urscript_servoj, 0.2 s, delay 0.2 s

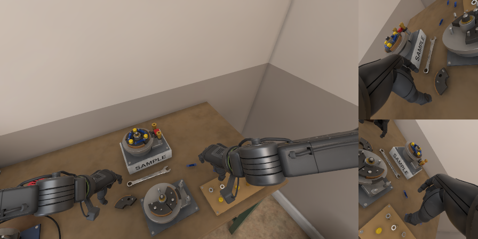R joints 100 53 -114 144 40 -62 65, 391 -104 171, 12 -9 -99, 78 62 4, 39, tips 13 4 104, 13 74 105, 5 37 63, -8 33 55, -18 33 50. L joints 79 75 -114 139 27 -48 63, 376 204 77, 0 0 -100, -91 42 0, 38, tips 12 -5 105, 13 -75 105, 5 -36 62, -9 -34 55, -18 -32 50. Torso joints 734. Base. Camera 136 -2 610, 73 -2 -68, -3 -100 0
servoj([1.7480, 0.9312, -1.9875, 2.5141, 0.6988, -1.0753, 1.1350]) # right
rq_move(131) # right
set_thumb([0.013, 0.004, 0.104]) # right
set_index([0.013, 0.074, 0.105]) # right
set_middle([0.005, 0.037, 0.063]) # right
set_ring([-0.008, 0.033, 0.055]) # right
set_little([-0.018, 0.033, 0.050]) # right
servoj([1.3860, 1.3051, -1.9811, 2.4208, 0.4723, -0.8433, 1.0985]) # left
rq_move(133) # left
set_thumb([0.012, -0.005, 0.105]) # left
set_index([0.013, -0.075, 0.105]) # left
set_middle([0.005, -0.036, 0.062]) # left
set_ring([-0.009, -0.034, 0.055]) # left
set_little([-0.018, -0.032, 0.050]) # left
set_torso([0.734])
set_base([0.000, 0.000, 0.0000])

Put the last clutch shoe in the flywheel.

servoj([1.7495, 0.9323, -1.9866, 2.5158, 0.7006, -1.0754, 1.1347]) # right
set_index([0.013, 0.075, 0.105]) # right
set_middle([0.005, 0.037, 0.062]) # right
set_ring([-0.008, 0.034, 0.055]) # right
servoj([1.2907, 1.1704, -1.9876, 2.3898, 0.3265, -0.8978, 1.2361]) # left
rq_move(134) # left
set_thumb([0.012, -0.004, 0.105]) # left
set_ring([-0.009, -0.034, 0.056]) # left
set_little([-0.018, -0.032, 0.049]) # left
set_base([0.000, 0.000, -0.0002])
